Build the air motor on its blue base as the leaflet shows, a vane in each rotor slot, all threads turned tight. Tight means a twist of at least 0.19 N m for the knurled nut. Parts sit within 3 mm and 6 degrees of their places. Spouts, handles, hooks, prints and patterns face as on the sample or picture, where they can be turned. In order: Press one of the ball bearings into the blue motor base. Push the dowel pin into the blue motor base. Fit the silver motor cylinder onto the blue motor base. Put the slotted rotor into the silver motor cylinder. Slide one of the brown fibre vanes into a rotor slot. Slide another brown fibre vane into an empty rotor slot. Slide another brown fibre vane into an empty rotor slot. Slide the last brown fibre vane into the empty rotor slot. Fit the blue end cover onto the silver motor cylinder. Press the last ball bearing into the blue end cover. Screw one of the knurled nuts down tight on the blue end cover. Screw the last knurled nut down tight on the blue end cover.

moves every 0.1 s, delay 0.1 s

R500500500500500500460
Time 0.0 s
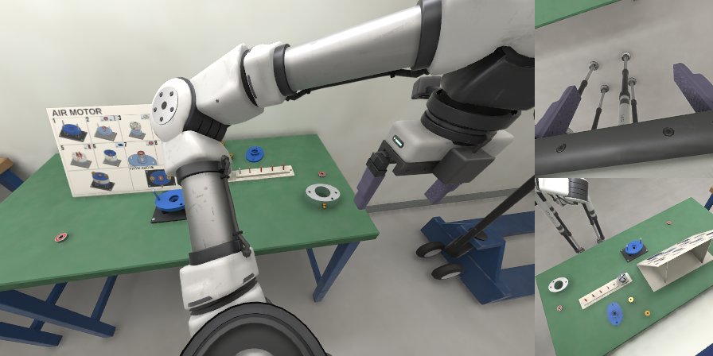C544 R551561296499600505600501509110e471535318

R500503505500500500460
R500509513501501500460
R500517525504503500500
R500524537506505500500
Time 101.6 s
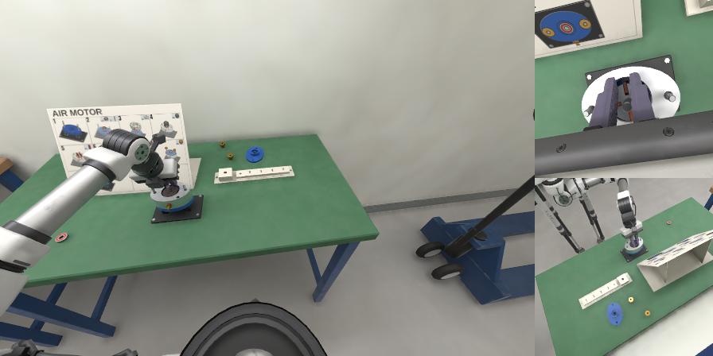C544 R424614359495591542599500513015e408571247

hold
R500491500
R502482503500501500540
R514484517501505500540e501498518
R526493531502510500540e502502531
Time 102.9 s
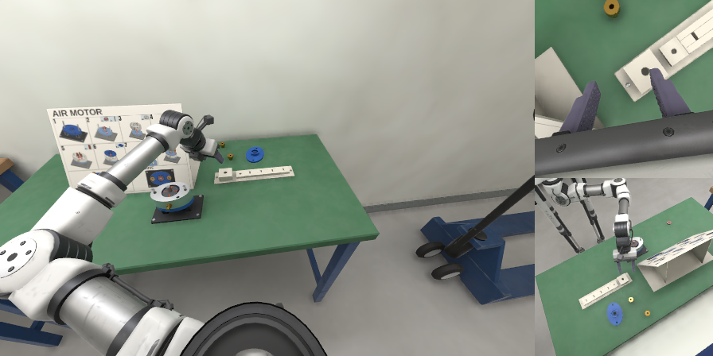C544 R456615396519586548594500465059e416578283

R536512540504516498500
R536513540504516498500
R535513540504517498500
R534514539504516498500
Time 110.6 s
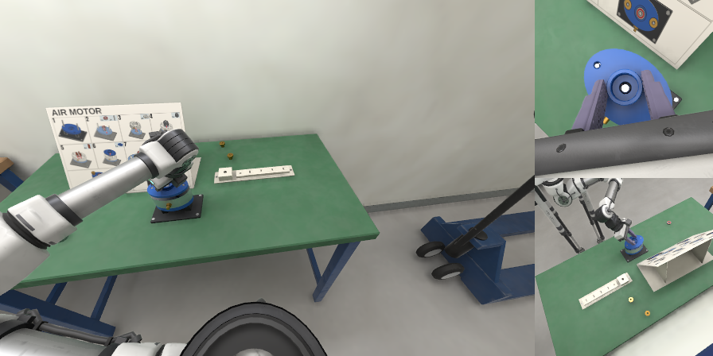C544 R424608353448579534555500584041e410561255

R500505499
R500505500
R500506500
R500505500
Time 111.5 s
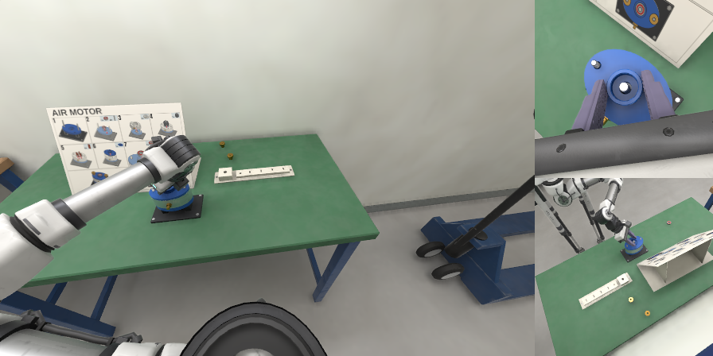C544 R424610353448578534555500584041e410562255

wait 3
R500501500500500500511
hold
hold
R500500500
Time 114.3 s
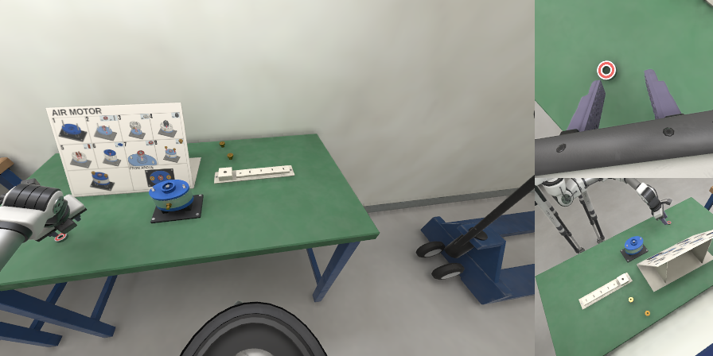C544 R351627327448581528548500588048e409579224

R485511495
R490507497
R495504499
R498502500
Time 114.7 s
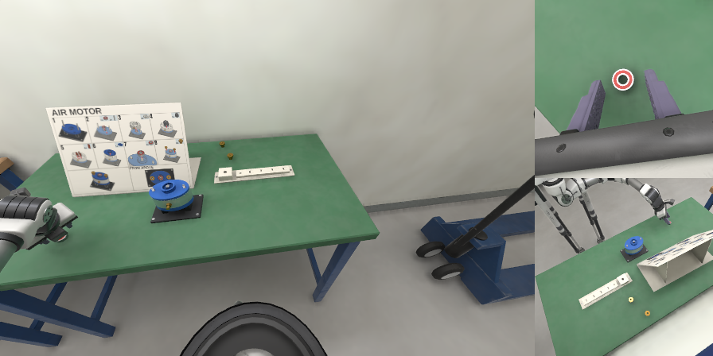C544 R346630326448581528548500588048e409581224

hold
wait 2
R497506501
R494512502500499500500
R493512502
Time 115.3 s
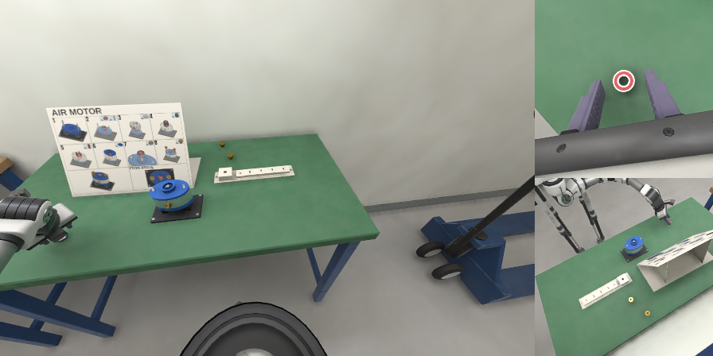C544 R345632326448581528548500588048e409582226

R495508501
R497505500
R499503501
R500502501
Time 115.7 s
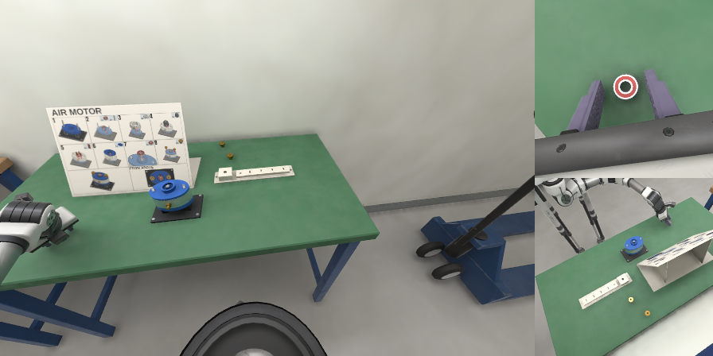C544 R343635326448581528547500588048e409584227

hold
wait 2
R500500500500500500460
R500500500500500500460
R500500500500500500460
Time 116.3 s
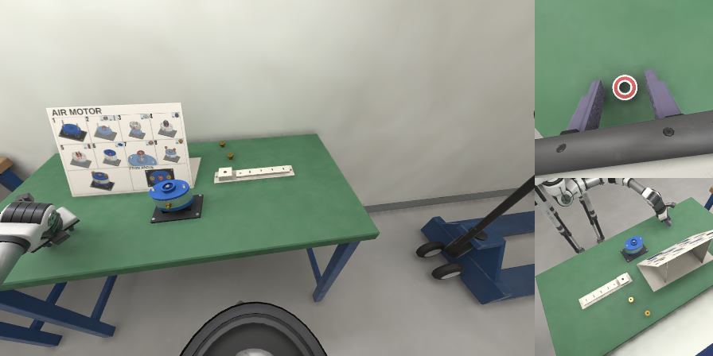C544 R343636326448581528547500588048e409584227

R500500500500500500460
R500500500500500500471
hold
R503496501
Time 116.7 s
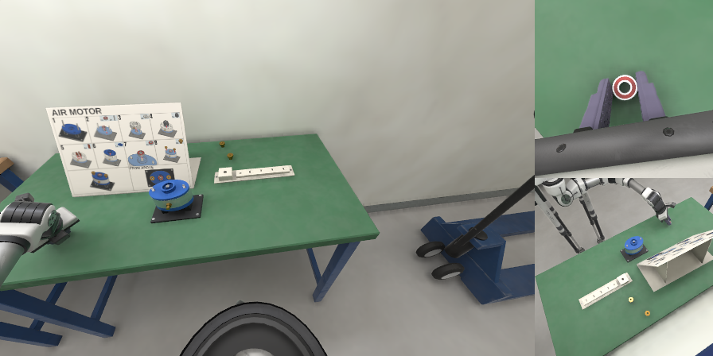C544 R343636326448581528547500588029e409584227

R508489503500501500500
R519480507500503500500
R532474512500506500500
R541471515499508500500
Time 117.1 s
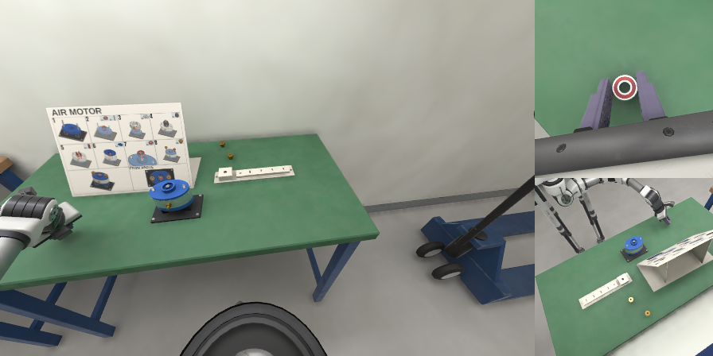C544 R349630328449581530550500587029e409582226

R545471516499509500500
R547472517500509500500e501482499
R548474517500509499500e501482501
R549475518500510499500
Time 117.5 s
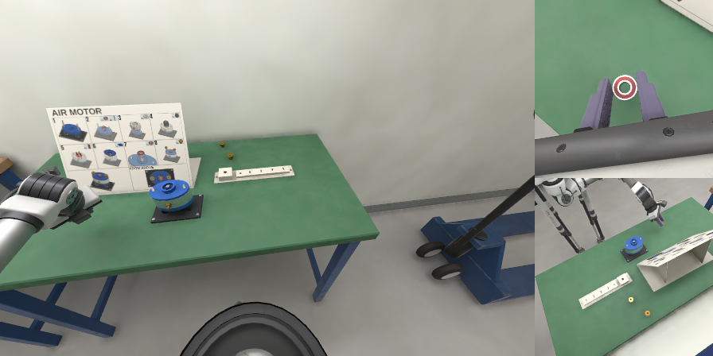C544 R371617336453581536562501579029e410573225

R549476519500510500500
R549477519500509500500
R550478518500509499500
R551480518500509500500
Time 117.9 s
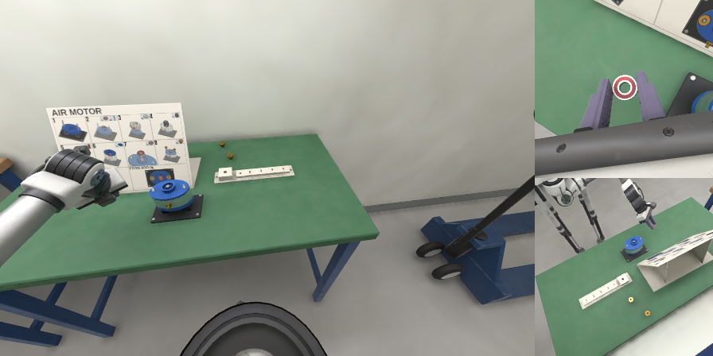C544 R392607343459581542572500570029e410567228

R551482518500509500500
R551486518500509500500
R549490518500509499500
R543497516500507499500
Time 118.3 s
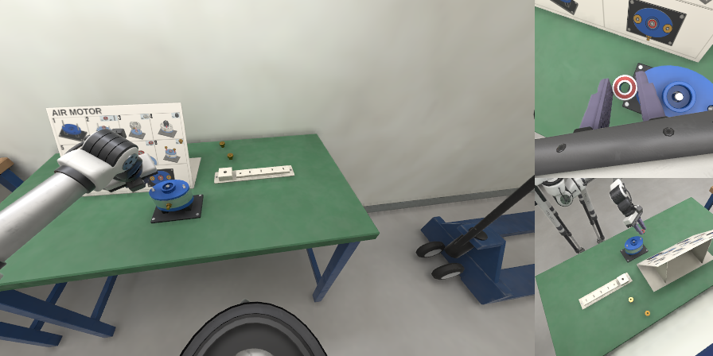C544 R413601350464581547580501560029e409562236

R534506512500505500500
R522511508
R512510504
R505507502
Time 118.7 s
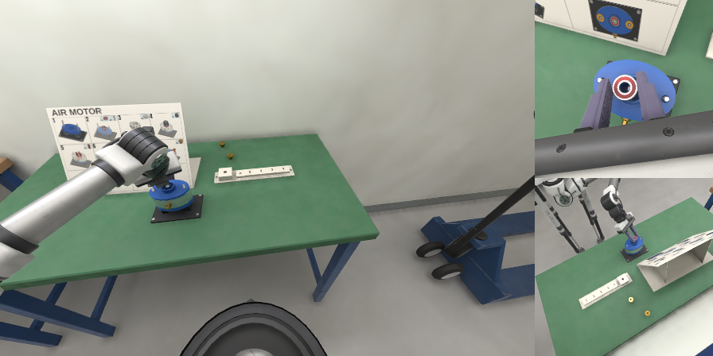C544 R424604354466581549583501556029e409562241

R502504501
R500502500
R500501500500501500500
hold
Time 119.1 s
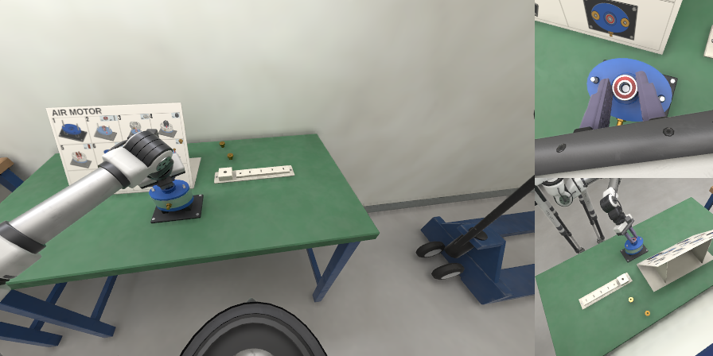C544 R424605354467581549583501556029e409563242

hold
hold
R499502500
R499504500
R500505499
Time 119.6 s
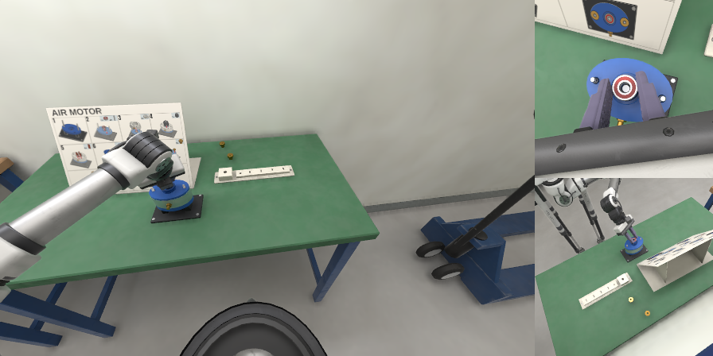C544 R424606354467581549583501555029e409563242

R500505499
R500506500
R500505500
hold
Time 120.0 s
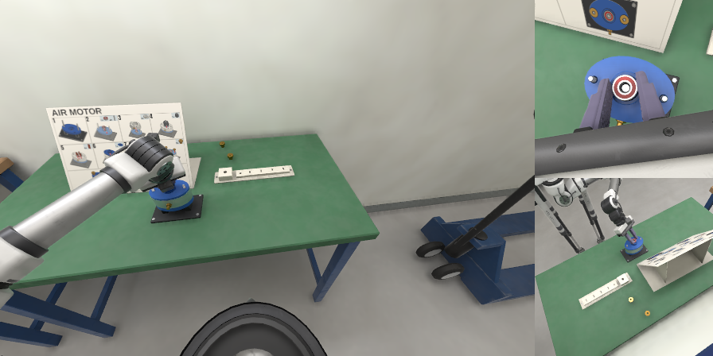C544 R424607354467580549583501555029e409564242

R500503500
hold
R500500500500500500500
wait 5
R500500500500500499510
hold
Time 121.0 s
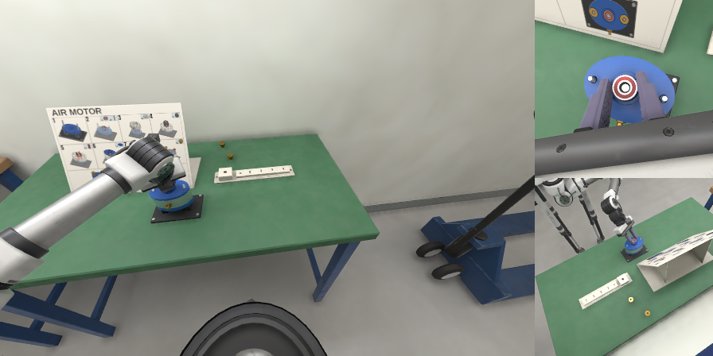C544 R424608354467580549583500555029e409565241

hold
hold
hold
hold
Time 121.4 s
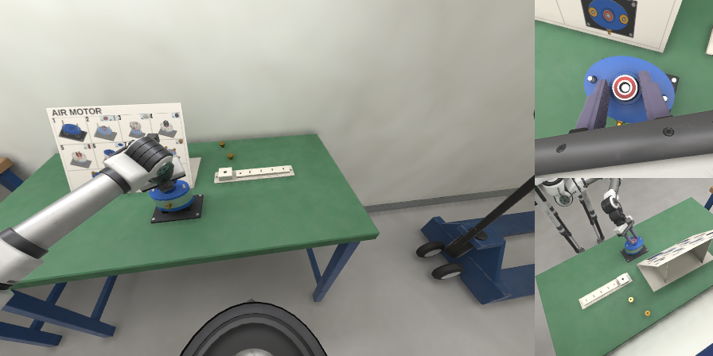C544 R424608354467581549583500555039e408565241

hold
hold
R500493500500500500475
R500487500499500500500
R500490500495499497500
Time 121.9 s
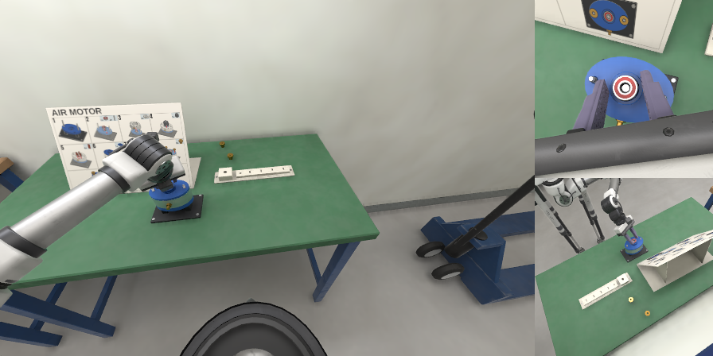C544 R424605354467581549583500555039e409563241

R501497500490500493500
R501502499486500490500
R501502499485500489500
R501502499484500489500
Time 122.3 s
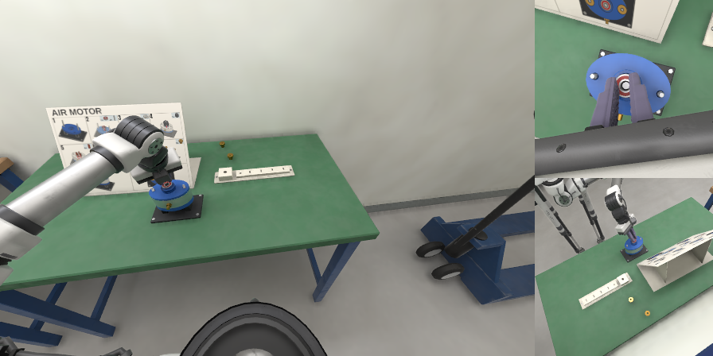C544 R424605353478592533583500556014e409560248

R501502499484500490500
R501502499485500490500
R501501499486500490500
R501501499488500492500
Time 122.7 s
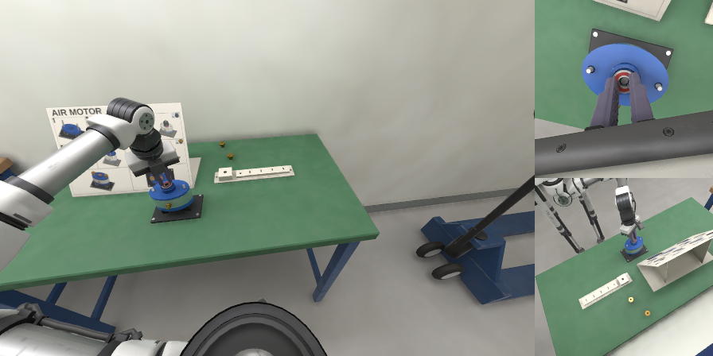C544 R424605353492599511583500556014e411559258

R501500499490500494500
R501500499493500496500
R500500499496500497500
R500500500498500498500
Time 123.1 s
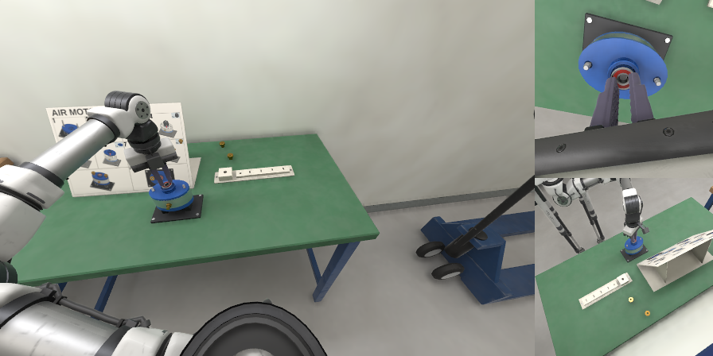C544 R425605352499600500583501555014e412559264

hold
hold
hold
R500501499
R500503499499500500500
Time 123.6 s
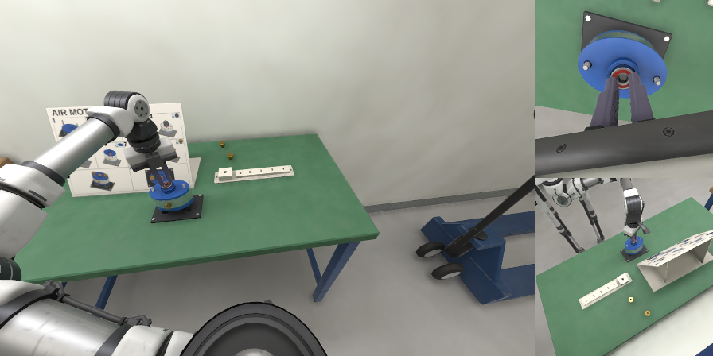C544 R425606352500600499583500555014e412559264

R499504500
R500505500
R500506500
R500506500
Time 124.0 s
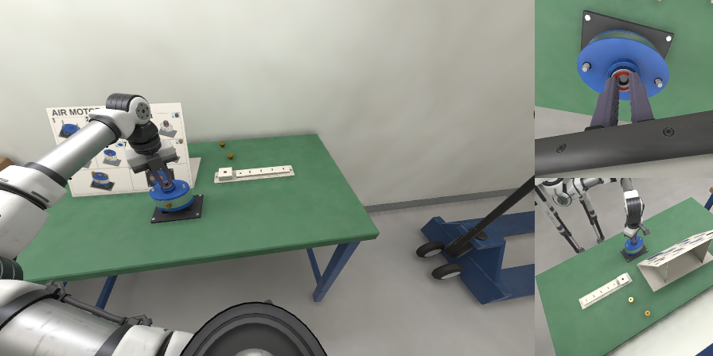C544 R425608352500600499583501555014e412560264

R500506500
R500508500
R499510500
R499510500
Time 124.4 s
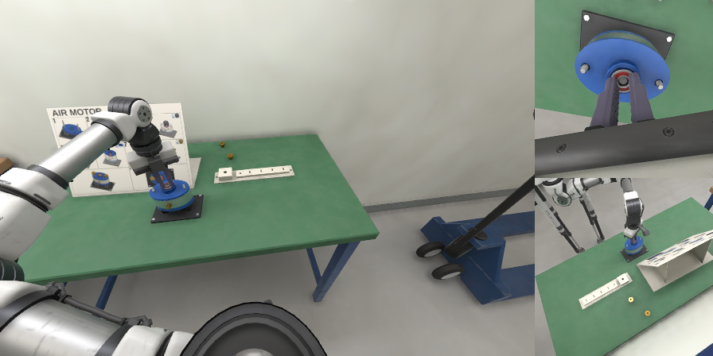C544 R425609353500600499583501555014e411561264

R500511500
R500512500
R500514500
R500516500
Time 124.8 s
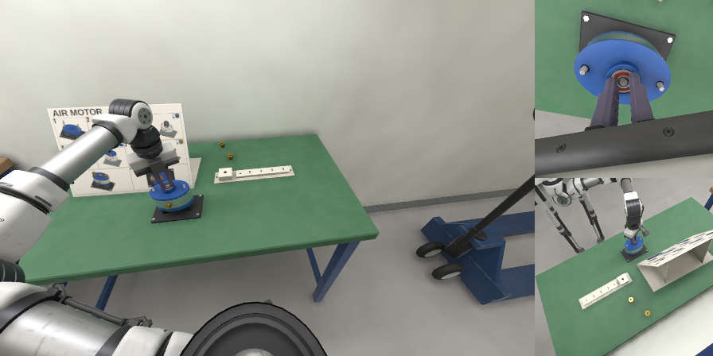C544 R424610353500600500583500555014e411561265

R500519500
R500522500
R500524500
R499502501499500500500
hold
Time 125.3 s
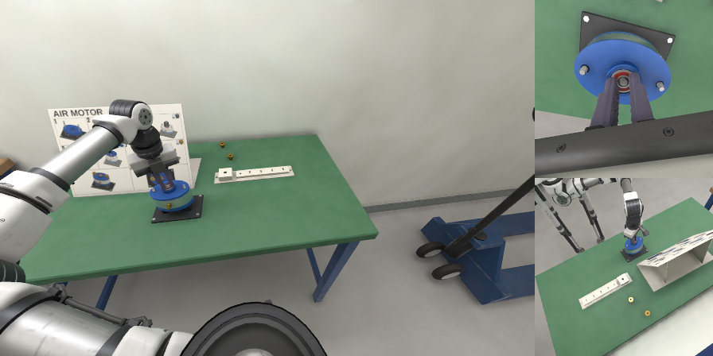C543 R424610353500600500583500555014e411562265

hold
hold
hold
hold
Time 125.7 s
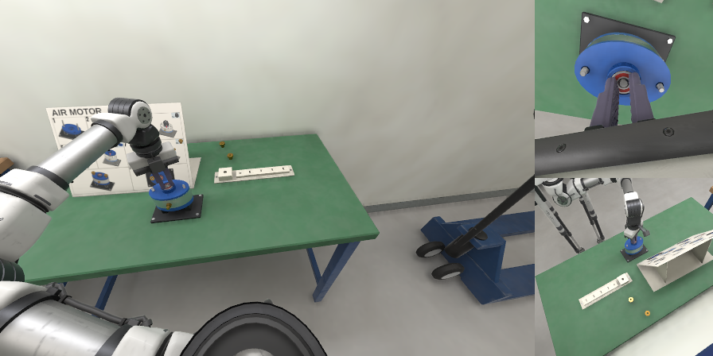C544 R424609353500600499583500556014e411561264

R503495504500501501531
R507488511502502502500
R515487527506504504500
R522493541509507506500
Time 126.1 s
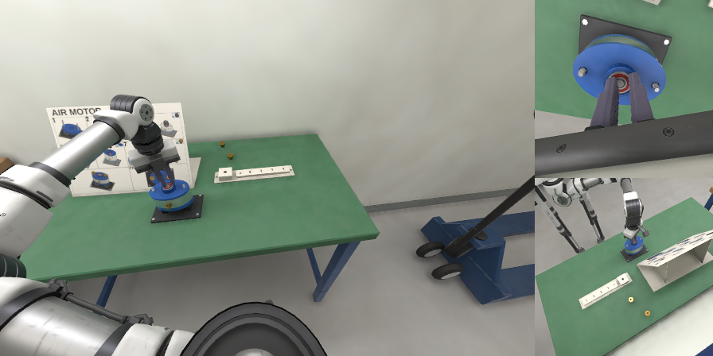C544 R426606356498600502584501554020e413559268

R526501549511508507500
R527506551512508507500
R527510551513509506500
R526512551513509506500
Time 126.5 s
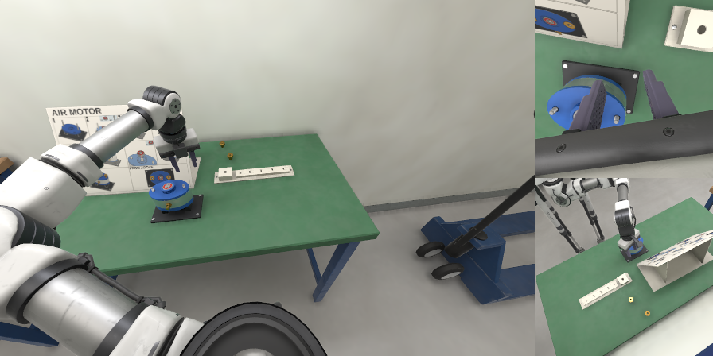C544 R438607376490598518590501544045e418560281

R526514550513508505500
R527516550513508505500
R527517550514508505500
R526519548514508505500
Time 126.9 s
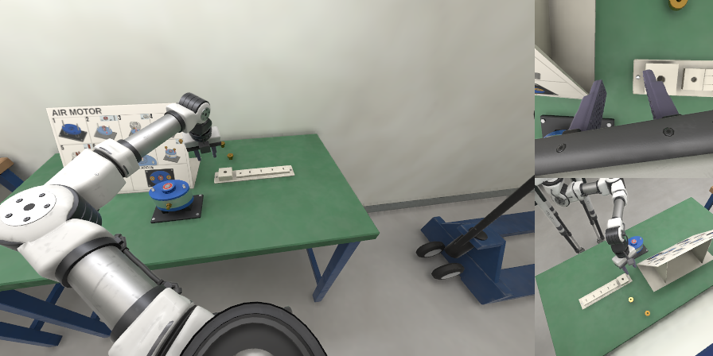C544 R448612395487593535594501534045e422563290

R524520545514508504500
R521521541513508503500
R516520533510506502500
R511518524507504502500
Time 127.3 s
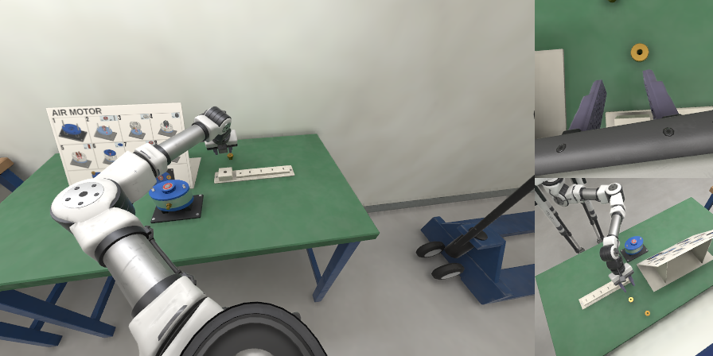C544 R459622415487583555598501522045e429572302

R507513515
R504509508
R501505504
R500503502
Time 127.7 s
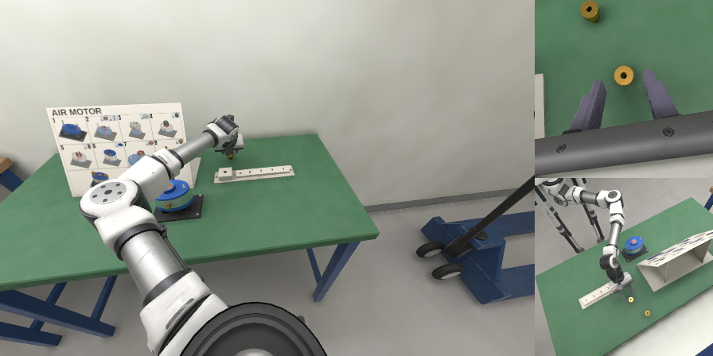C544 R462626421488580558598501519045e431574305

hold
hold
hold
R498507504
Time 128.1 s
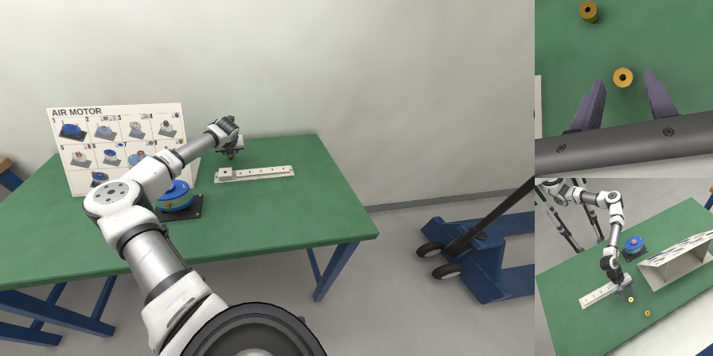C544 R462627421488580559598501519045e431575305

R496513508501500499500
R497514509
R498510506
R499506504
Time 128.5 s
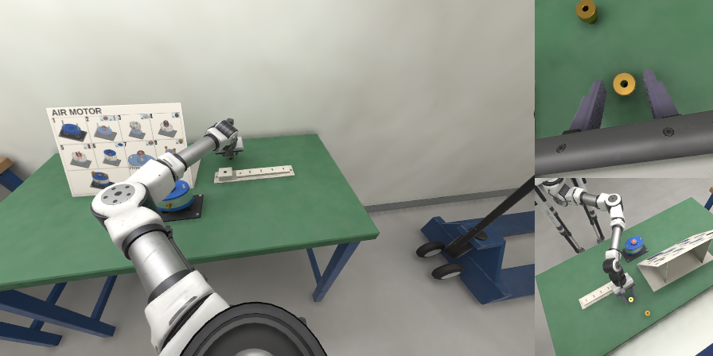C544 R461632424489580559598500519045e432578307

R499503502
R499501501
hold
R500500500
hold
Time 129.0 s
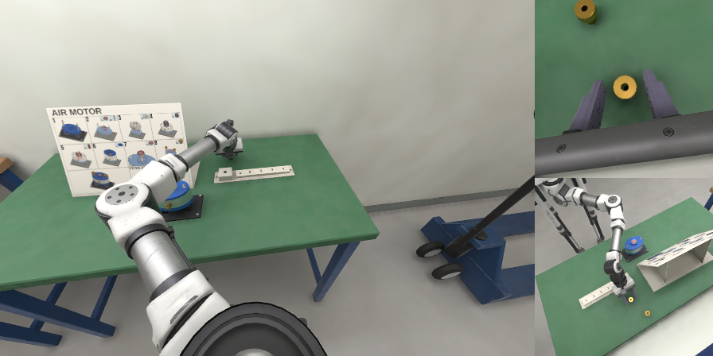C544 R461633425488580559598500519045e433579307

R500500500500500500460
R500500500500500500460
R500500500500500500460
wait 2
R500500500500500500468
hold
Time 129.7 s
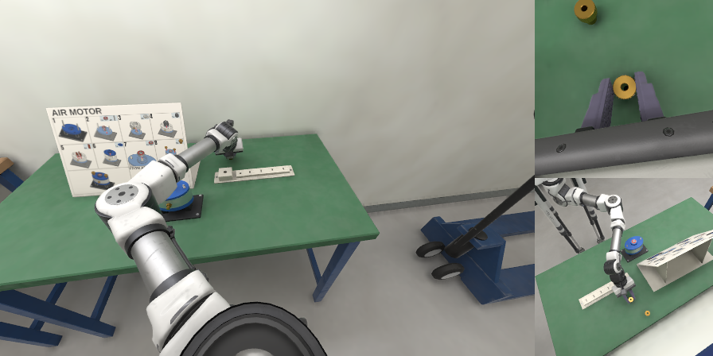C544 R461633425488580559598500519026e433579307

hold
R500499499
R498493495500499500500
R496485488
R491477475500497500500
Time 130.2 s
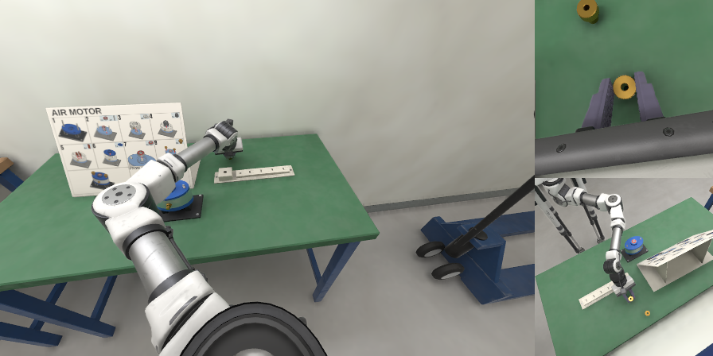C544 R460630423488580559598500520026e431577305

R487473463500495500500
R484471456500493500500
R483472453500493500500
R483475452499493500500
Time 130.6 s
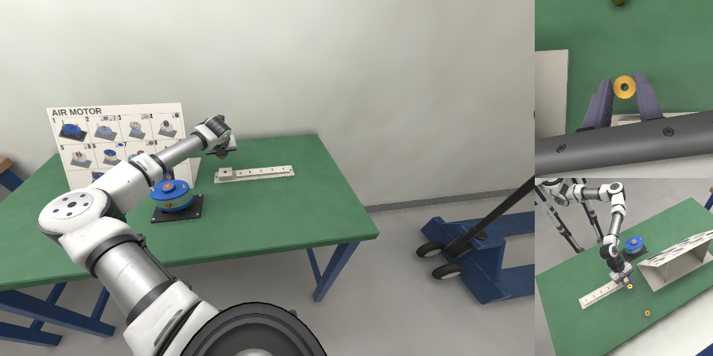C544 R454618405483579559596500529026e421569291

R483476451499494499500
R483476451499494500500
R483477450500493500500
R483479450500493500500
